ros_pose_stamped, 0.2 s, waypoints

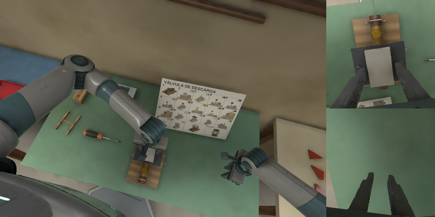R 427 -435 148, 0 0 -100, 99 -12 0, 31. L 381 -73 169, 0 0 -100, -16 99 0, 65. Base. Camera 165 -131 1037, 45 8 -89, 36 -93 10
right_pose: {position: {x: 0.4270, y: -0.4345, z: 0.1475}, orientation: {x: 0.750, y: 0.662, z: -0.002, w: 0.001}}
right_gripper: {position: 0.0305}
left_pose: {position: {x: 0.3807, y: -0.0729, z: 0.1694}, orientation: {x: 0.080, y: -0.997, z: -0.001, w: 0.000}}
left_gripper: {position: 0.0651}
base: {forward: 0.0000, left: 0.0000, turn_left: 0.000}

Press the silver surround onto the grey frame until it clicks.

right_pose: {position: {x: 0.4272, y: -0.4345, z: 0.1474}, orientation: {x: 0.750, y: 0.662, z: -0.002, w: 0.002}}
left_pose: {position: {x: 0.4069, y: -0.0444, z: 0.1846}, orientation: {x: 0.154, y: -0.988, z: -0.002, w: 0.001}}
base: {forward: 0.0001, left: 0.0001, turn_left: 0.000}
